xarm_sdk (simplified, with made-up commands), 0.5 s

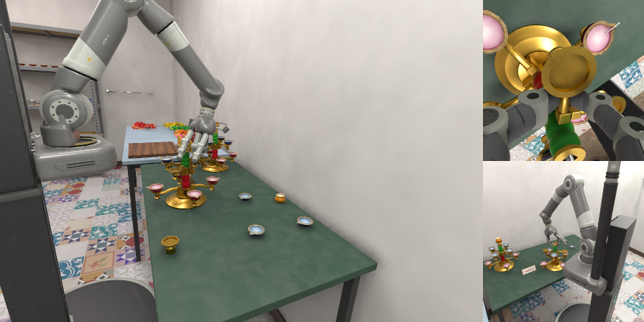R 447 -103 192, -30 -8 -95, -76 -58 29, 5, tips 0 -15 175, 30 103 173, 0 13 178, -30 95 176. Base. Camera -24 -896 455, 64 71 -28, 75 -66 5
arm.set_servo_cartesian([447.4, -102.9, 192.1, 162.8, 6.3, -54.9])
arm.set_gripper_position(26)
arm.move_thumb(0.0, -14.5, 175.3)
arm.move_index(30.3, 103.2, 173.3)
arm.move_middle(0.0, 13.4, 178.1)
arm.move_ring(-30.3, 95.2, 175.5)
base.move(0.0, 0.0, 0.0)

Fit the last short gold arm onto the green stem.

arm.set_servo_cartesian([447.1, -104.5, 191.6, 162.9, 6.4, -54.9])
arm.set_gripper_position(0)
arm.move_thumb(0.0, 9.0, 163.2)
arm.move_index(30.3, 108.3, 169.8)
arm.move_middle(0.0, -24.4, 156.3)
arm.move_ring(-30.3, 95.3, 175.5)
